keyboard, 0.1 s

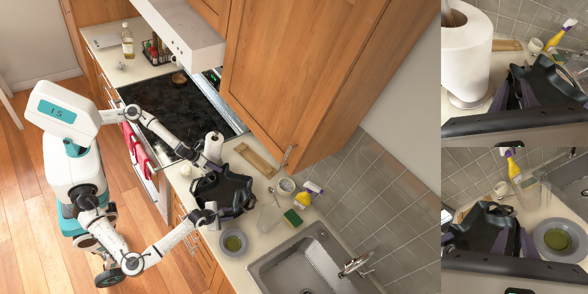R 200 1354 658, 64 64 42, 14 43 -89, 32. L 140 1355 924, 75 66 7, 45 -42 -79, 32. Base. Camera 1473, 9 78 62, 99 -11 0

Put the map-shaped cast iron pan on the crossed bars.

R> a5 r5 s3 L> a6 r6 s1
